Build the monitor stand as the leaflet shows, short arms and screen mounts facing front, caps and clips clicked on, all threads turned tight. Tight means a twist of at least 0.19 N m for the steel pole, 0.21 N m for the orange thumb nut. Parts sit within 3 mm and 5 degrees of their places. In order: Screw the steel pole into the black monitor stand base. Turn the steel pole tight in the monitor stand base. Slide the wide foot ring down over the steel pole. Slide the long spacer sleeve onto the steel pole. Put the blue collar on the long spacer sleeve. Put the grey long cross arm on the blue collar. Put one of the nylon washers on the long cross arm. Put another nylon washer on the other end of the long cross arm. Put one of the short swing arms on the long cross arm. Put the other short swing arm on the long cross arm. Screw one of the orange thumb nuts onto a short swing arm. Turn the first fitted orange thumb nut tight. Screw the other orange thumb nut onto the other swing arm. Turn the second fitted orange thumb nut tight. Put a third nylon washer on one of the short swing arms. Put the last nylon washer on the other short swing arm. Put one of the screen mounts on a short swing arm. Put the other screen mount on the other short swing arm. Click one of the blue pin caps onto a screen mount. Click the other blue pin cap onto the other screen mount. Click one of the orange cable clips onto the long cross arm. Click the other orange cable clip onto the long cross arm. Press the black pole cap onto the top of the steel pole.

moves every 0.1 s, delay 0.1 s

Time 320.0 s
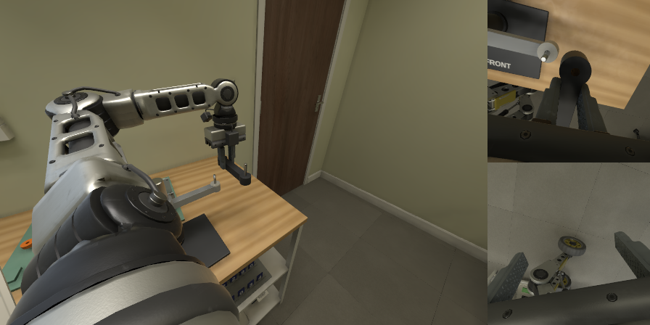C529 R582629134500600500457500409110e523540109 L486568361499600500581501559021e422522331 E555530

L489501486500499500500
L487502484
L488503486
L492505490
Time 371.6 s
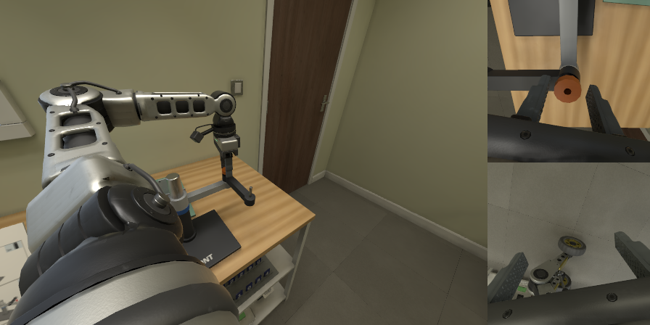C529 R582629134500600500457500409110e523540110 L485575365500600500445500583046e421519330 E555530

L500500501500444500500
L500499500500444500500
L500500500500444500500
L500500499499444500500
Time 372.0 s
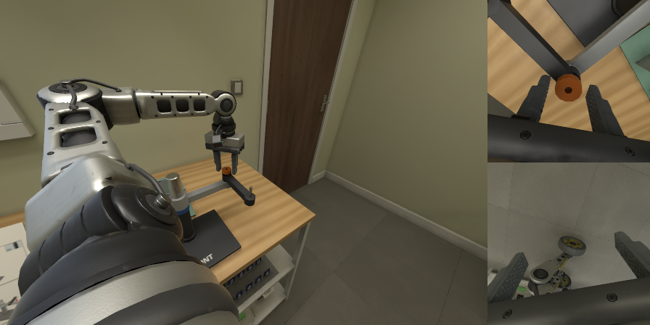C529 R582628134500600500457500409110e523540109 L484575365500600500401500513046e422517329 E555530

L500500500500444500500
L500500500500444500500
L500500500500444500500
L500500500500444500500
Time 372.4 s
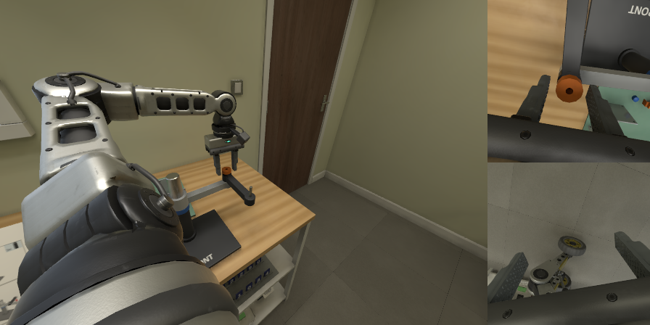C529 R582628134500600500457500409110e523540109 L485575365500600500418500442046e422514329 E555530

L500500500500444500500
L500500500500444500500
L500500500500448500500
L500500500500467500500
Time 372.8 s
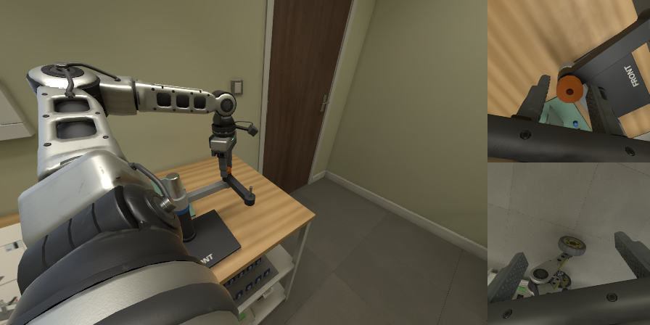C529 R582628134500600500457500409110e523540109 L485575365500600500498500400046e423510328 E555530

L500500500
hold
hold
L500500500500524500480
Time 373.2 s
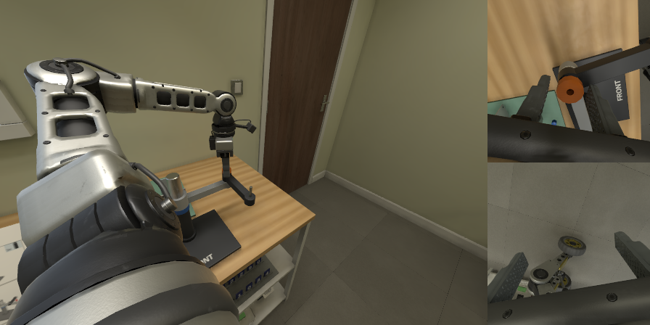C529 R582628134500600500457500409110e523540109 L485575365500600500508500400046e424509327 E555530

L500500500500548500500
L500500500500556500500
L500500500500556500496
L500500500500556500500
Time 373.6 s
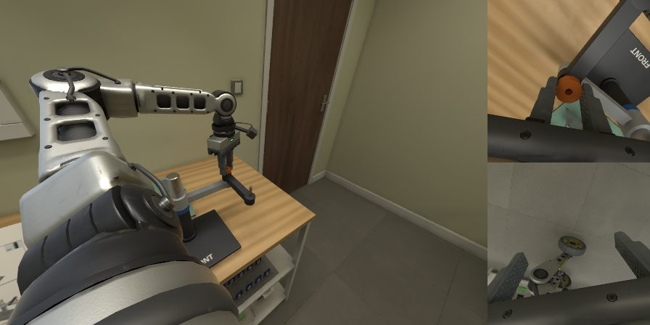C529 R582628134500600500457500409110e523540109 L484575365500600500436500423029e423514329 E555530

L500500501500556499500
L501501501500556499500
L501501500500556499500
L501500500500557499500
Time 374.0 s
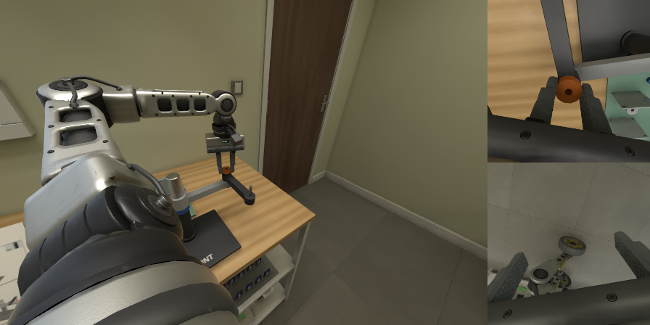C529 R582628134500600500457500409110e523540109 L484575365499600499400499498029e422517329 E555530

L501500500500557499500
L501500501501556499500
L501501501500556499500
L501500501500556499500
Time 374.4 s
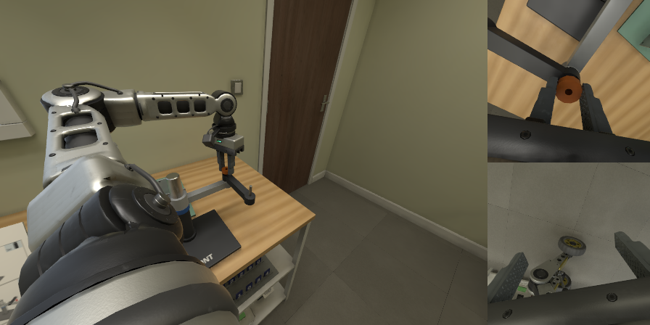C529 R582628134500600500457500409110e523540110 L484575365499600500433500575029e422519330 E555530

L501500500500556499500
L501500500500556499500
L501500500500557499500
L501500501500557499500
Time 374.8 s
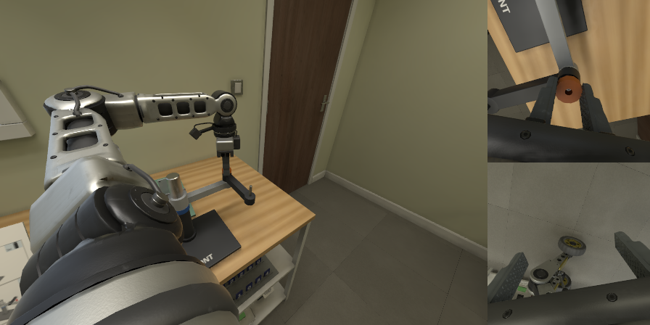C529 R582628134500600500457500409110e523540109 L484575365499600500513500599029e421521330 E555530

L500500501500556499500
L500500501500556499500
L501500500500556499500
L501500500500556499500
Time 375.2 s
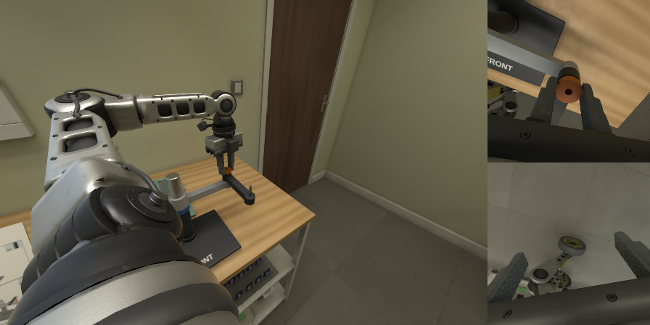C529 R582628134500600500457500409110e523540109 L484575365500600500583500556029e421522330 E555530

L501500500500556499500
L500500500500556499500
L500500500500557499500
L501501500500557500500
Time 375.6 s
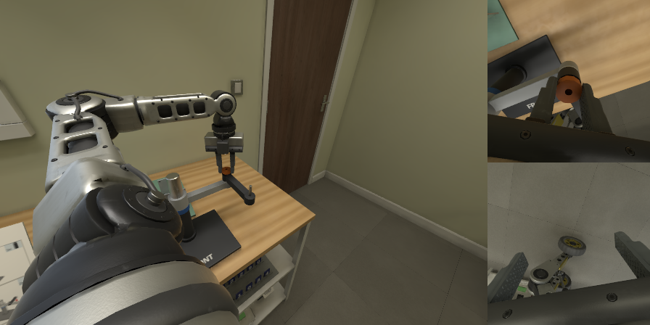C529 R582628134500600500457500409110e523540109 L484575365500600500599500484029e421523330 E555530

L501501500500552500500
L500500500499532499500
L500500501499512499500
hold
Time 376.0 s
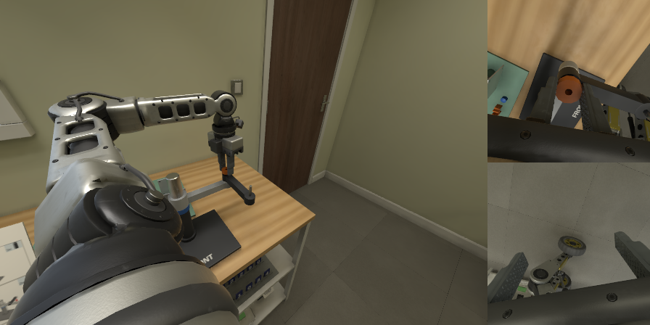C529 R582628134500600500457500409110e523540110 L484575365500600500571500430029e421524331 E555530

hold
L501500500500475499517
L501500500500452499500
L500500499500444500500
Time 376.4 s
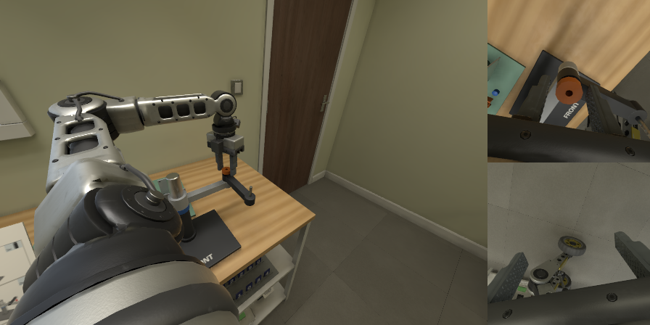C529 R582628134500600500457500409110e523540109 L485575365500600500591500459046e421523330 E555530

L500500500500444500500
L500500500500444500500
L500500500500444500500
L500500500500444500500
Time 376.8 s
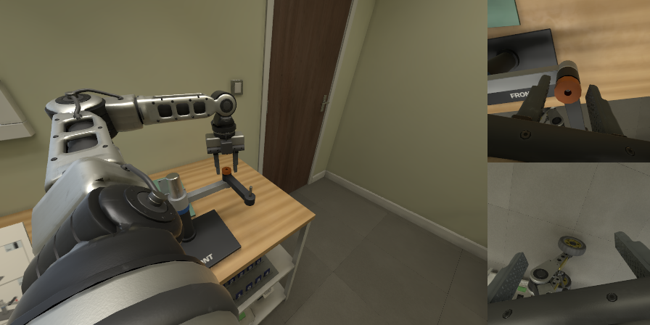C529 R582628134500600500457500409110e523540109 L485575365500600500595500532046e421522330 E555530

L500500500500444500500
L500500500500444500500
L500500500499443500500
L500500500499443500500
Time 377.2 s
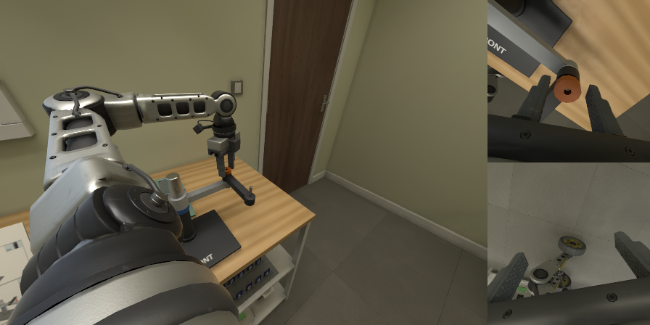C529 R582628134500600500457500409110e523540109 L485575365500600500527500596046e421520330 E555530

L500500500500444500500
L499500500500444500500
L500500500500444500500
L500500500500444500500
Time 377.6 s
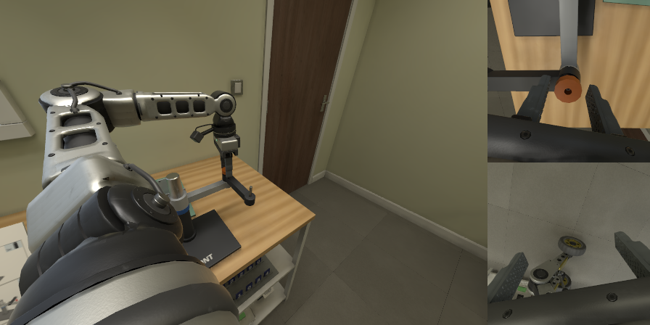C529 R582628134500600500457500409110e523540109 L485575365501600500445500584046e421518329 E555530

L500500500500444500500
L500500500500444500500e500499500
L500500500499444500500
L500500500499444500500
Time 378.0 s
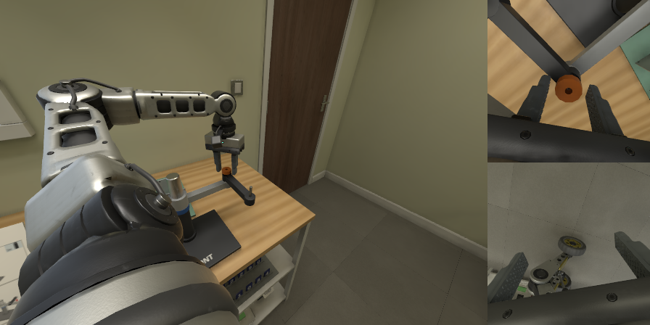C529 R582629134500600500457500409110e523540109 L485576365500600500403500524046e422517329 E555530

L500500500500444500500
L500500500500444500500
L500500500500444500500
L500500500500444500500
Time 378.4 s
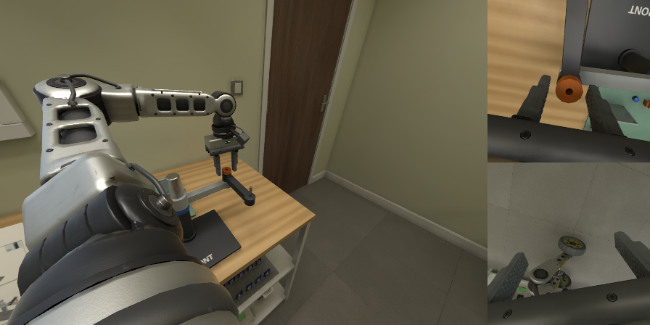C529 R582629134500600500457500409110e523540109 L485576365501600500425500434046e422514329 E555530

L500500499500444500500
L500500500500443500500
L500500500500447500500
L500500500500468500500
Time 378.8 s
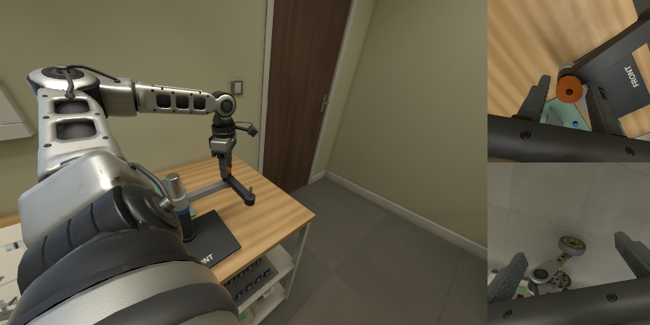C529 R582629134500600500457500409110e523540109 L485576365500600500499500400046e423511328 E555530

L500499500500489500500
hold
hold
L500501501500525500480
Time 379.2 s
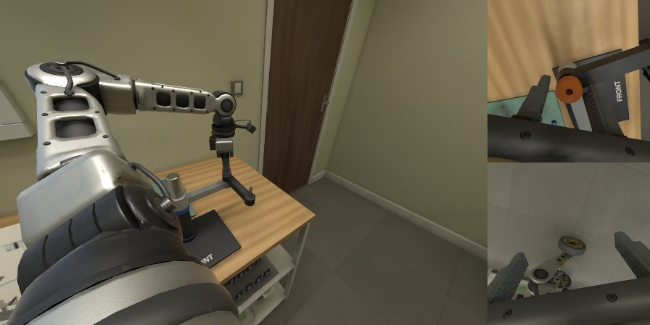C529 R582629134500600500457500409110e523540109 L485575365500600500509500400046e423510328 E555530

L500501501500549500500
L500500500500556500500
L500500500500556500500
L500500500500556500500
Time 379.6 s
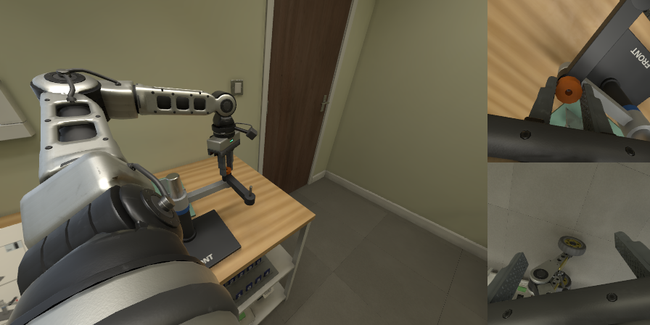C529 R582629134500600500457500409110e523540109 L484576365500600500435500424030e422514329 E555530

L500500500500556500494
L501501501500557499500
L501501501500557499500
L501500500500556499500
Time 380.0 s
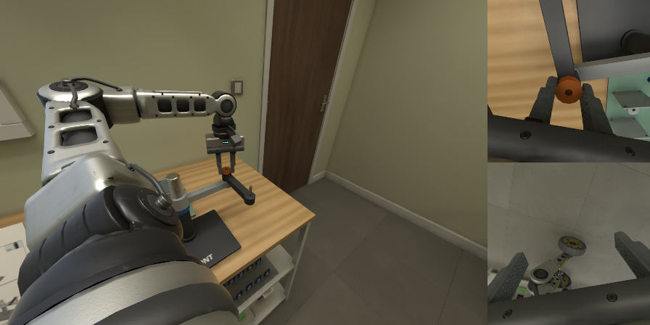C529 R582629134500600500457500409110e523540109 L484576365500600500401500489030e422517329 E555530

L501500500500556499500
L501500500500556499500
L501500500500557499500
L501500501500557499500
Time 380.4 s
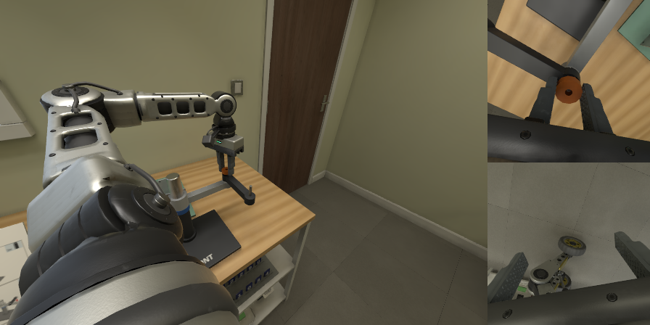C529 R582629134500600500457500409110e523540109 L484576365500600500434500575030e422519330 E555530

L501500501500556499500
L501500500500556499500
L501500500500556500500
L501500500500556500500
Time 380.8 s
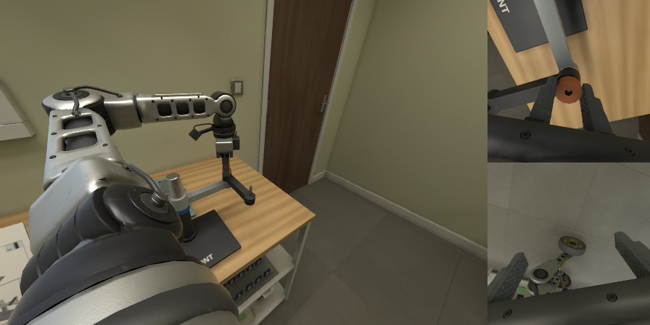C529 R582629134500600500457500409110e523540109 L484576365500600500503500600030e421520330 E555530

L500500501500557499500
L500500501500557499500
L501500500500556500500
L501500500500556500500
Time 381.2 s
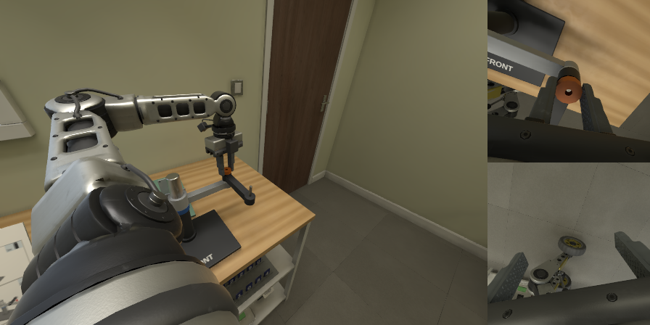C529 R582629134500600500457500409110e523540110 L484576365500600500578500563030e421522330 E555530

L500500500500556499500
L500500501500556499500
L500500500500557499500
L500500500500557499500
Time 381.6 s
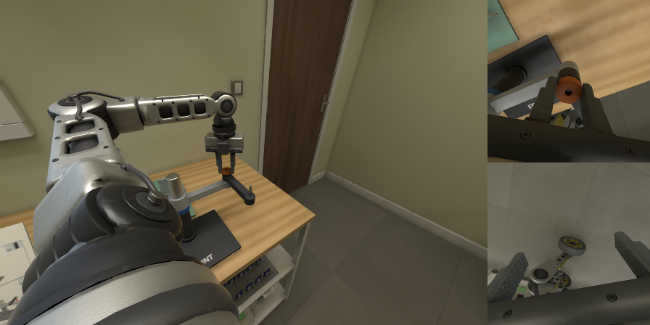C529 R582629134500600500457500409110e523540109 L484576365500600500596500472030e421523331 E555530

L500500500500552499500
L500500500500532499500
L501500500500512500500
hold
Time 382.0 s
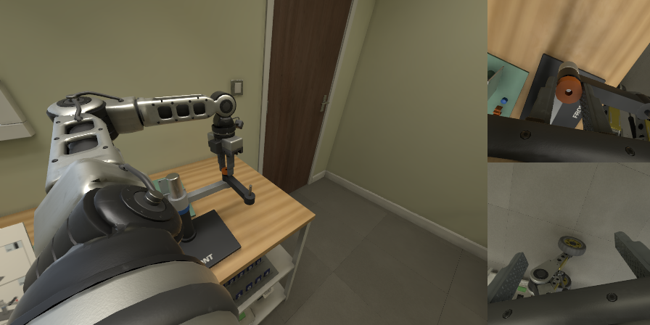C529 R582629134500600500457500409110e523540109 L484576365500600500571500430030e421523330 E555530

L500500500
L500500500499496499516
L500500500499476500500
L500500500500454500500
